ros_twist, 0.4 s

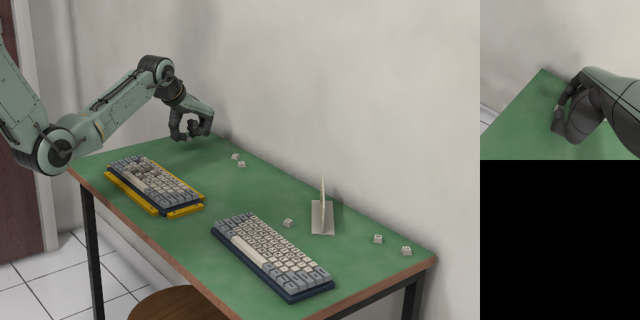R 477 513 20, -10 15 -98, 83 56 0, 1, tips 23 40 128, 25 69 131, 8 52 81, -13 49 72. Base. Camera 506 -1043 650, 6 91 -41, 100 -7 1

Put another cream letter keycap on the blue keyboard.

twist: {linear: {x: -0.132, y: -0.174, z: 0.040}, angular: {x: -0.02, y: 0.00, z: -0.19}}
gripper: {position: 0.000}
thumb: {thumb_x: 0.000, thumb_y: 0.000, thumb_z: 0.000}
index: {index_x: 0.000, index_y: 0.000, index_z: 0.000}
middle: {middle_x: 0.000, middle_y: 0.003, middle_z: -0.001}
ring: {ring_x: 0.000, ring_y: 0.000, ring_z: 0.000}
cmd_vel: {linear: {x: 0.000, y: 0.000}, angular: {z: 0.000}}
